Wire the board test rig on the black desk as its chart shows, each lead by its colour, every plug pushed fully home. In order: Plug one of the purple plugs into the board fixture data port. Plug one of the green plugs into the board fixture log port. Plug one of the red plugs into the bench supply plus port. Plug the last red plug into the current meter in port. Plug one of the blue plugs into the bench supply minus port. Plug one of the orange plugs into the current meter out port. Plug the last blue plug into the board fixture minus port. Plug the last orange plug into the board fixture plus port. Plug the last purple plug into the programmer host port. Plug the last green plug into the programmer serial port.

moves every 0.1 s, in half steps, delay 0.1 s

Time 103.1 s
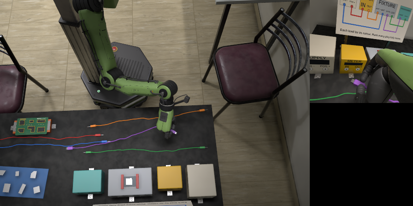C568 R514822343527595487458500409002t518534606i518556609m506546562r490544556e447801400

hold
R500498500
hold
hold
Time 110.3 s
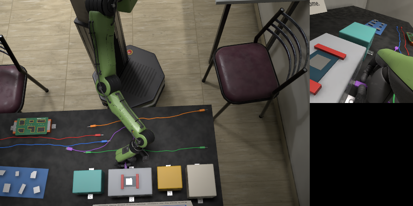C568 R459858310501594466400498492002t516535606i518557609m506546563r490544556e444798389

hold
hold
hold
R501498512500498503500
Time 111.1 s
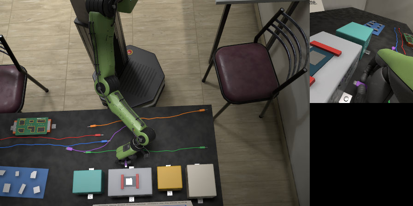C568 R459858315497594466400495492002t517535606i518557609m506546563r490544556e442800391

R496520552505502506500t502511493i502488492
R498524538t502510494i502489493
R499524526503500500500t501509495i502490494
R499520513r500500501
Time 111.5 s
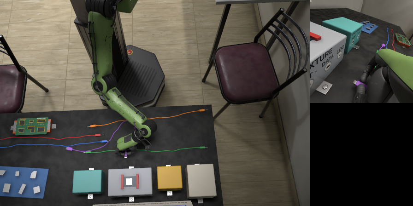C568 R458862326493595469401490493002t518534606i519557609m507546562r490544555e437805395

R500518507
hold
R503504500
R502502499500500500500
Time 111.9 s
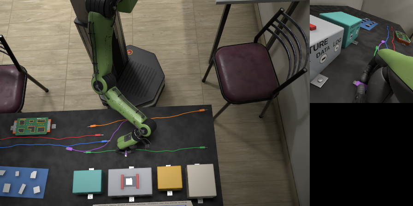C568 R458866328493595470401491493002t518534606i518557609m507546562r490544556e437806396

hold
Rt501507497i502493496
Rt500502499i500497499
Rt500499500i500501500
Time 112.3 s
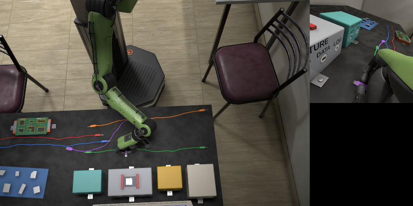C568 R458866328494595470401491493002t519534606i519557609m507546562r490544556e437806396

Rt500497500i499502500
Rt500496500i500504500
Rt500495501i499505500
Rt499494501i499508499m500499505r500498504
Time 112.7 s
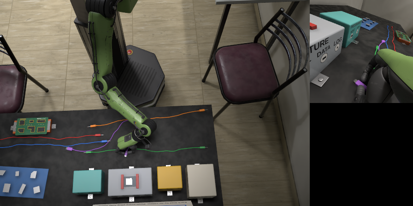C568 R458866328494595470401491493006t519531606i518559609m507546562r490544556e437806396

Rt499497500m500499506r500497506
Rm500498508r500497507
Rt500501500i500501500m500499507r500499505
Rt500501500r500500504
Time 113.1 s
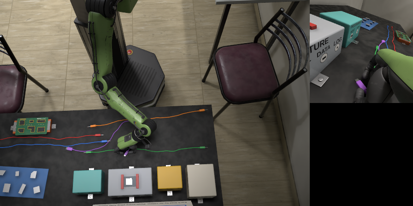C568 R458866328494595470401491493014t518527607i517566608m507544568r490541562e437806396

Rm500500503
hold
Rr500500501
hold
R500498503
R499488513493498500500
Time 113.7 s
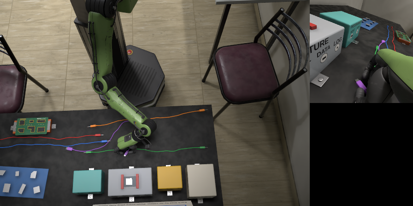C568 R458866328494595470401491493012t518528607i517567608m507543574r490540566e437806396

R499476526487498499500
R498464538479496498500
R496460542475496493500
R494478536479496491500
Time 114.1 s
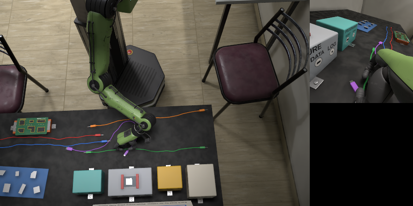C568 R458861332495592461401491492012t518528607i517567608m507543574r490540566e430807398

R497500522487496492500
R500510510495498494500
R502506503
hold
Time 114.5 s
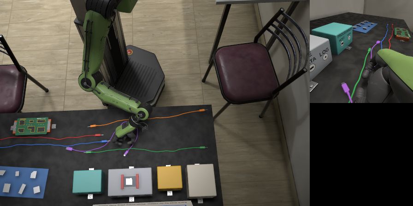C568 R457859337501587451401496490012t518528607i517567608m507543574r490540566e421807401

hold
R504500499502510499500
R509500499500520497500
R512500496500530497500
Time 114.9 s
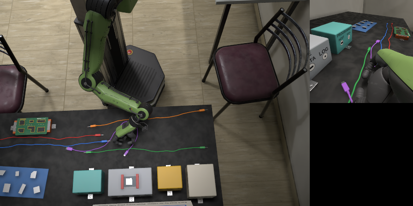C568 R458859337500587451400496493012t518528607i517567608m507543574r490540566e423807401

R512498496502536499500
R510498497502538499500
R510500497502538499500
R510502497499538498500
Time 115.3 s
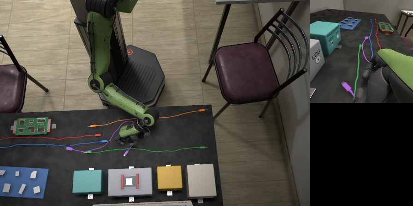C568 R460859336490588453401498517012t518528607i517567608m507543574r490540566e434808399

R514500495496538498500
R511500492496536498500
R511502492503534500500
R508502494514530502500
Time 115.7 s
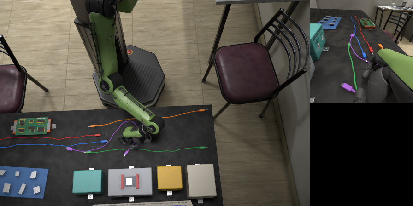C568 R462860335479587456410500543012t518528607i517567608m507543574r490540566e446806397

R506498498521526502500
R507496502516518501500
R507496502
R504498502502502499500
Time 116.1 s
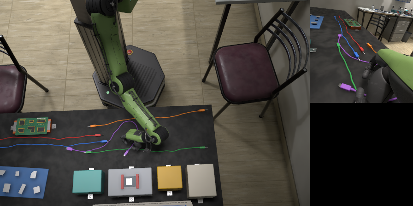C568 R463860335471591471419493559012t518528607i517567608m507543574r490540566e459800392

hold
R501500502500500500500
hold
hold
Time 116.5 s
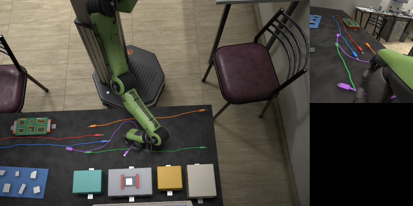C568 R464860335471592472420493559012t518528607i517567608m507543574r490540566e460799392

R497498500496502501500t499496500i499504500
R496498498491504501500t497488501i498512500
R496500495486492501500t497484509i498519512
R495500494482478499500t499482516i499519517
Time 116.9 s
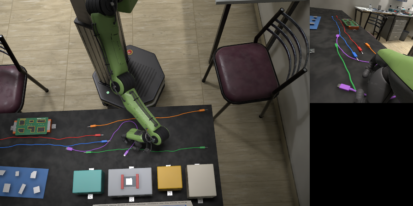C568 R463859335470590469421494561020t517523607i517572608m507543574r490540566e459800392

R494496502480470497500t502485515i500512513
R496492508482468496500t503491508i500505505
R498494511484468495500t500496502
R497494510484468495500
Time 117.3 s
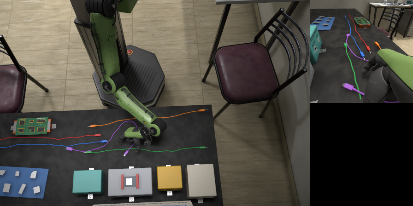C568 R463858335479586453411503545050t517503624i515592625m507543574r490540566e446806397

R496496508485468493500t498499500
R495496504485468493500
R495496504487466492500
R497498502488466494500
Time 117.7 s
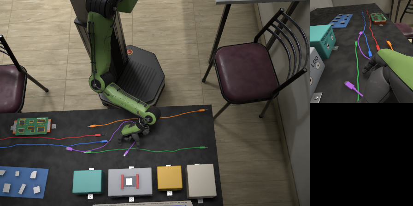C568 R463857336496580441403511522051t515501624i515592626m507543574r490540566e432809400

R497498502489464495500
R497496502492464496500
R497496502493464498500
R497498502494464499500
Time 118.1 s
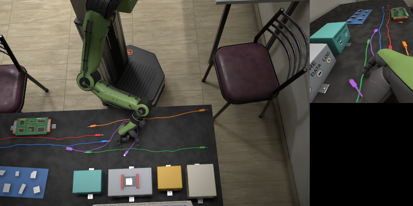C568 R462856336515575436401515496052t515501624i515592626m507543574r490540566e418806401

R497498502496462501500
R497498502497462502500
R497496502497462502500
R498496501497464502500
